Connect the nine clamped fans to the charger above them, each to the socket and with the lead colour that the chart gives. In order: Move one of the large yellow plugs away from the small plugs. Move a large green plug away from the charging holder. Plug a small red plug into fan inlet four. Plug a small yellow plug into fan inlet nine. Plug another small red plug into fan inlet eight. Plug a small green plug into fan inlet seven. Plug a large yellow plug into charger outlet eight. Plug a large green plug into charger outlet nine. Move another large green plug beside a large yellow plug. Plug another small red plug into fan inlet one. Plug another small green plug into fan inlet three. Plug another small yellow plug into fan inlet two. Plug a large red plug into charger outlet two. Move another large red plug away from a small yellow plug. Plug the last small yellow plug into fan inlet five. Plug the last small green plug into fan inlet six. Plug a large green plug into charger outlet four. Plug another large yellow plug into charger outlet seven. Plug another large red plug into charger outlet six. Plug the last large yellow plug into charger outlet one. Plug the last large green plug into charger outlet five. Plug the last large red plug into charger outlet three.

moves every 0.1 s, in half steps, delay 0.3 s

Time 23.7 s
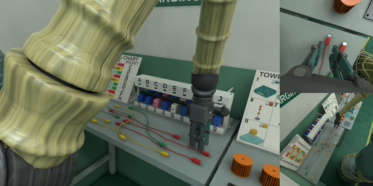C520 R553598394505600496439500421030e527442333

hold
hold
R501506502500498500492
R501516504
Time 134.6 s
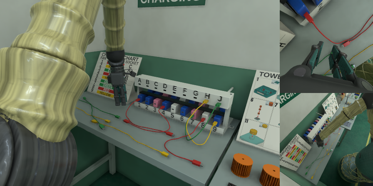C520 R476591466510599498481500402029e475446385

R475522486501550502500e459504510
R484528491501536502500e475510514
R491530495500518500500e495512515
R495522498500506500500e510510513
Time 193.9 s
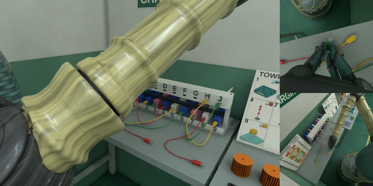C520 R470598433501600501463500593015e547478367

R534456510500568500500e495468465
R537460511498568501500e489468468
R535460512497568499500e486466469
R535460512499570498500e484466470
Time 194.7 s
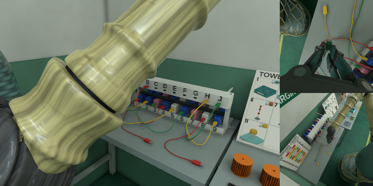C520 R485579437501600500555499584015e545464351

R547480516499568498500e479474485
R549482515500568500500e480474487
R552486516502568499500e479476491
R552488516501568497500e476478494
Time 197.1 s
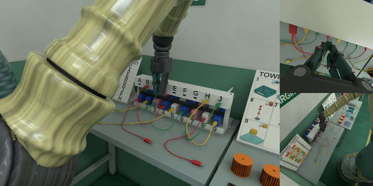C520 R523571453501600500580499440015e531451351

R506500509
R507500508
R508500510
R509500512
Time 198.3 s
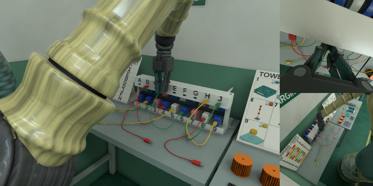C520 R525571457501600498580498440015e531453354

hold
R500500500502500499500
R497500499
hold
hold
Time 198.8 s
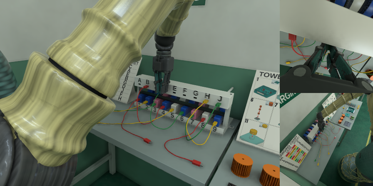C520 R525571457501600498580498440015e531453354

hold
R497500499500500500513
hold
hold
hold
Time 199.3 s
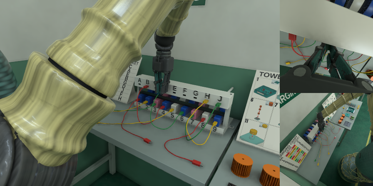C520 R525571457501600499580498440015e531452354

R499494496
R494486491
R483478485500494500500
R469474482500484500500
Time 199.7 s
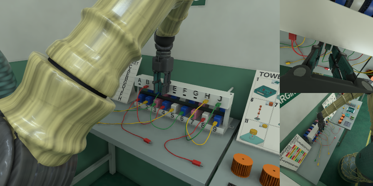C520 R525571457501600499580498440028e530452354

R454478482498468501500
R441488482498450501500e512502487
R432500486500438500500e517510493
R428506488500434500500e518514502
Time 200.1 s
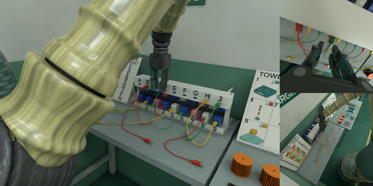C520 R519566453501600499587498451028e530450349

R427508490500432500500e516516507
R427508490500430500500e515516511
R426512488498430501500e515518516
R428514488499432503500e512520519
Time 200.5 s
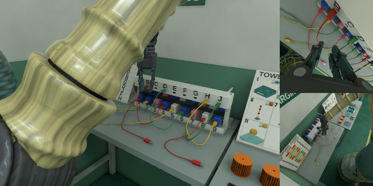C520 R504567450502600499600498497028e533452349

R424526487499432503500e510524526
R422540488500434500500e507526538
R418554488500432500503
R411564486499430503500
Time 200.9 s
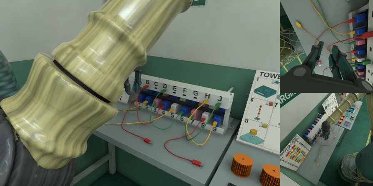C520 R490570448502600499591498542028e534455352

R409568487499432503500
R411568486500434500500e484538569
R421568486501442502500
R441566491501456502500
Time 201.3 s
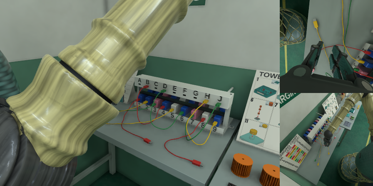C520 R469584445502600499553499585031e533462366

R464554495501472502500
R481540497
R495522498500498500500
R502508499500500500500
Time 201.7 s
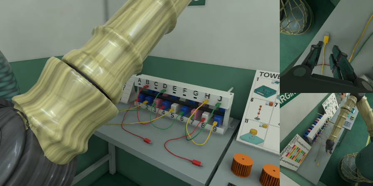C520 R457596443502600500523500597031e530468377

hold
hold
hold
hold
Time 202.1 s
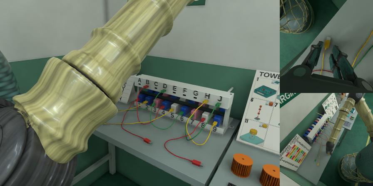C520 R455600443502600500520500598031e528470381

R501508497500496500496
R500516496501494502500
R500520496501496502500e508516510
R499520498500498500500
R500516500
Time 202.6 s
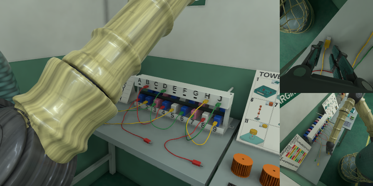C520 R456602443501600500517500598027e529471381

R500508500
hold
R500502500
R500502500500500500482
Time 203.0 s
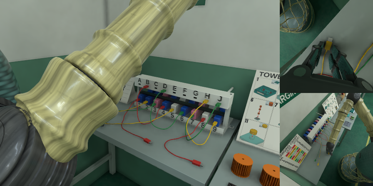C520 R456605443501600500516500599027e529473383

hold
hold
hold
hold
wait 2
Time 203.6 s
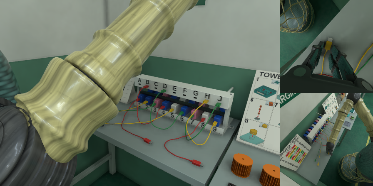C520 R456605442501600500516500599027e529473383

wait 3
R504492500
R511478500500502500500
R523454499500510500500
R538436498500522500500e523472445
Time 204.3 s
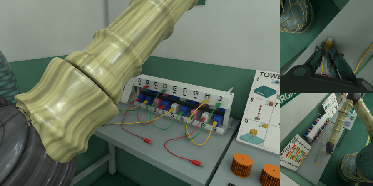C520 R456605442501600500516500599015e529473383

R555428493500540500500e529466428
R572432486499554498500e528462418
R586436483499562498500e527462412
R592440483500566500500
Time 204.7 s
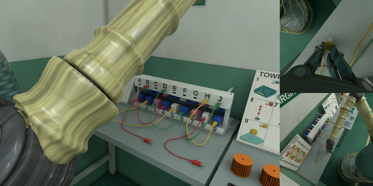C520 R461596442501600500525499597016e533469375

R596446481498566501500
R600450480497568499500e519472417
R604456480499568498500e516476421
R604460480499566498500e511480425
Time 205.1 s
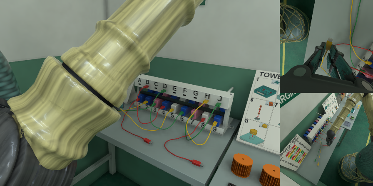C520 R478582439501600501564499577015e539461356

R606466479499568498500e509482430
R606470479499568498500e505484438
R608480479499566498500e502488445
R610490478497566499500e501492454
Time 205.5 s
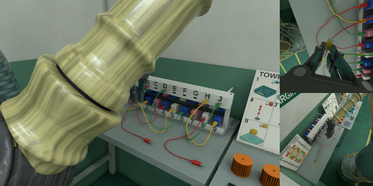C520 R503571434500600500595500531015e544455334

R612496479499568498500e502494461
R610498480499566498500e499492470
R602504485499560496500e498496484
R591510496499550496500
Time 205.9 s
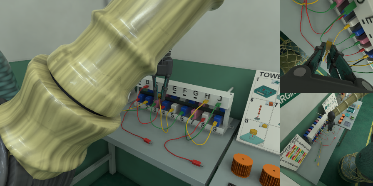C520 R523568429500600500599500488015e545454325

R569518511499532498500
R547520522499516498500
R526516522499506498500
R512510515
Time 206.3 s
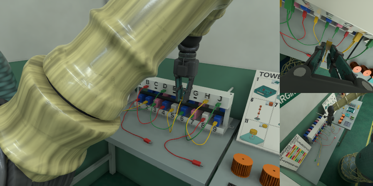C520 R545568426501600500584499446015e545454320

R505502507
hold
hold
hold
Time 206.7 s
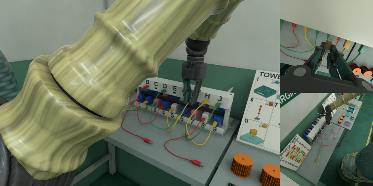C520 R552572430501600499580499440015e546456325

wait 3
R499500503
R503500507
R506498510
R506498510
R506498509
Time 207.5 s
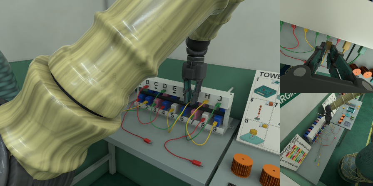C520 R552572431501600499580499440015e546456326

R506500509502500499500
R506500510
R507500512e507506506
R510500513e507506506
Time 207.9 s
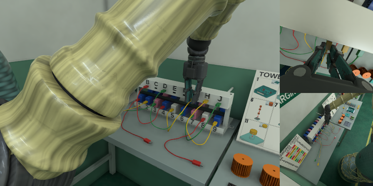C520 R554572433501600499580499440015e546457327

R510500515e503506507
R510500515e501504508
R500500500500500500500
R500500500502500499500
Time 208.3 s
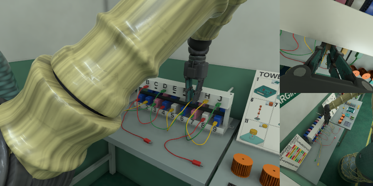C520 R555572434501600499580499440015e547458329

hold
hold
hold
hold
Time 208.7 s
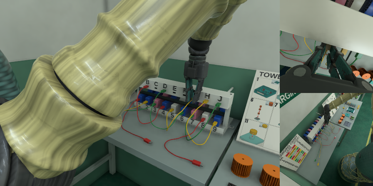C520 R555572434501600499580499440015e547457329

R498500501501500497500
R497500499
hold
hold
hold
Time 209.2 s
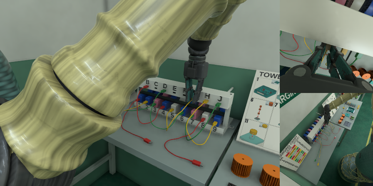C520 R555572434502600500580498440015e547457329

R497498499501500502513
hold
hold
hold
R497496497
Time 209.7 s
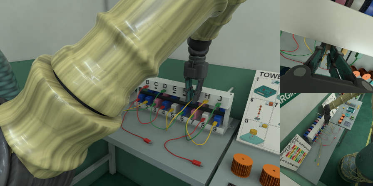C520 R555572434501600500580499440020e547457328

R494488491
R489478483500506500500
R484472470499514498500
R483474457497528499500
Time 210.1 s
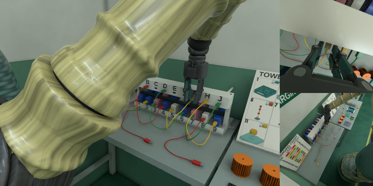C520 R554571433501600500580499440028e547457328

R485484446498544501500e473468459
R486494439501556502500e468466457
R487502434501562502500e459462462
R487506434500564500500e453460469
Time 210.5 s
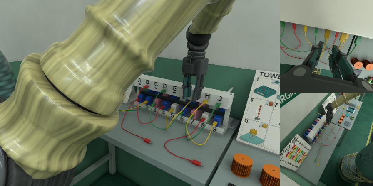C520 R551566426502600499570498428028e543452322

R487508434498564501500e451460474
R489512435498564501500e447462480
R489514435498564501500e445464485
R487520434500564500500e447466491
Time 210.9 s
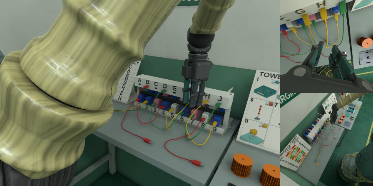C520 R549567412501600500530500405028e534444313

R488528432500564500500e447468497
R489542434498558501503e454476510
R488562432498552501500e467484524
R489574440500540500500e482492537
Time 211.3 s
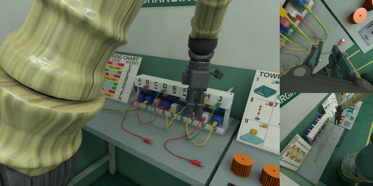C520 R546571397501600500482500402028e523436310

R490578454500526500500e500504549
R494574474500514500500e514514557
R498568490e521520558
R499552498e518520551
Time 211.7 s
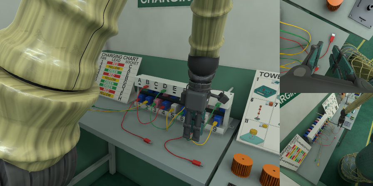C520 R544585384500600500449500414031e516432314

R500536500e512516536
R498518501499500498500e508508520
R498508501e504504509
Re501500502
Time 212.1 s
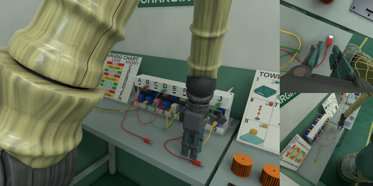C520 R543598382500600500445500416031e520436326

hold
hold
hold
R500506494498494501496
R500516489498490501500
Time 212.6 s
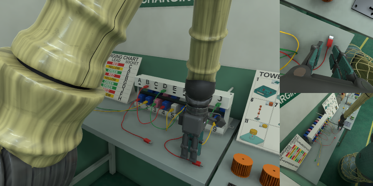C520 R543600382501600500445500416031e521437328

R499520492500492500500
R499520496
R500514500
R500508500
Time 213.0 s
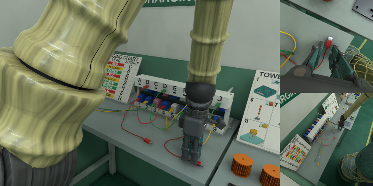C520 R543602380500600499449499414027e522438329

hold
hold
R500502500500500500481
hold
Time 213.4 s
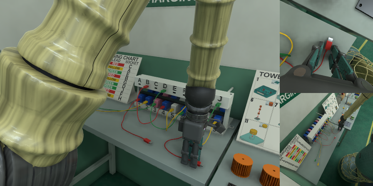C520 R543605380500600499450500414027e524439332

hold
hold
hold
hold
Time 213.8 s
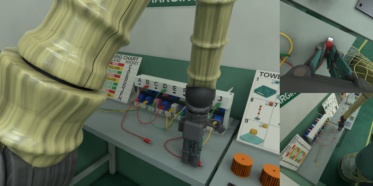C520 R543605380500600499450499414015e524439332

R500488500
R498470501500496500500
R499442507500482500500
R498418516500468500500
R496406534498452501500e502490407
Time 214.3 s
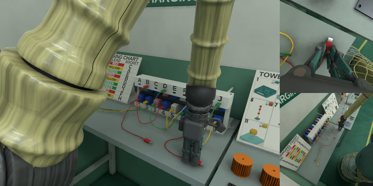C520 R544603380500600499450500413015e523439331

R492406550498438501500e519504417
R493416569498430501500e532516446
R492430583500430500500e542524477
R489446597500428500500e550532508
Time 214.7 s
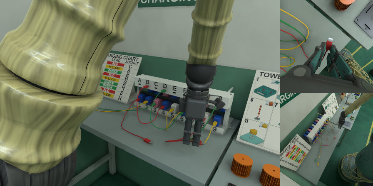C520 R543586385501600499477499403015e521435315

R486458607500428500500e552536533
R487468613501428502500
R487478613501430502500
R493492606501436502500
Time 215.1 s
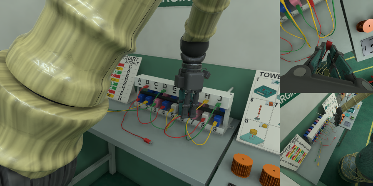C520 R541571403501600498529498404015e529439309

R498504598502444499500e537544571
R506516579502462499500
R514522557503482501500
R514518535
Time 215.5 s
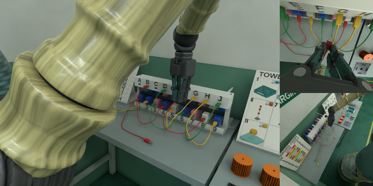C520 R539567427501600498571498430015e538448322

R510512520502498499500
hold
R501502502
hold
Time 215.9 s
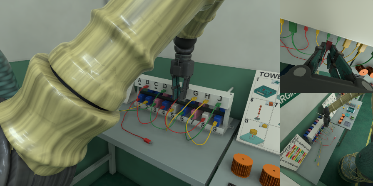C520 R542571438501600499580499440015e543454333

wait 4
R501498502
R504498505
R506498509
R506498510
